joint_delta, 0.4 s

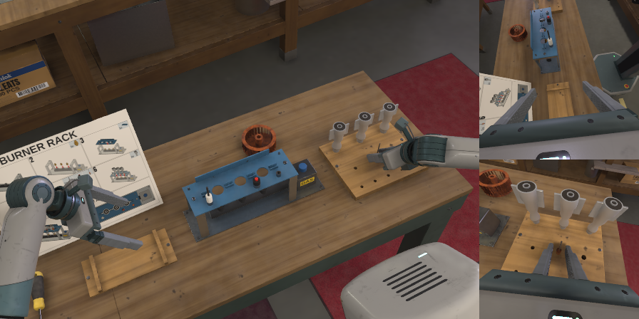R joints 74 74 -94 116 -137 48 58, 636 -431 40, 64 4 -77, 5 -100 -1, 31. L joints 72 54 -55 89 108 -91 125, 633 296 197, 0 -56 -83, -100 0 0, 120. Torso joints 660. Base. Camera -32 235 1162, 58 -21 -78, -41 -91 -6

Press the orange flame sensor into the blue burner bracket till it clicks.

R500499500500501500499469 B500500500
